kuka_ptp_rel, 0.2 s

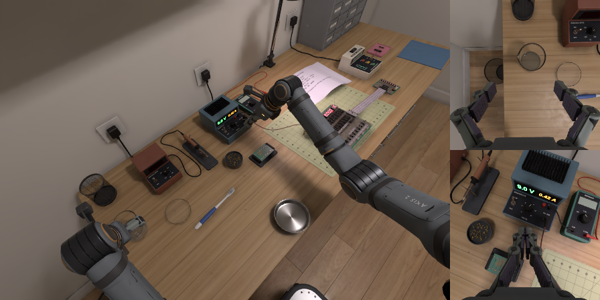R joints 44 22 69 33 -85 -27, 704 -339 100, 51 20 -84, 36 -93 0, 0. L joints 39 0 95 0 -109 0, 634 217 144, 42 0 -91, 0 -100 0, 106. Torso joints 589. Camera 292 88 730, 48 -35 -80, -68 -73 -9

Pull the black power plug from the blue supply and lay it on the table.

R: PTP_REL {A1 2.86, A2 -0.88, A3 -4.55, A4 -5.23, A5 3.23, A6 5.84}
R: GRIP(26.1)
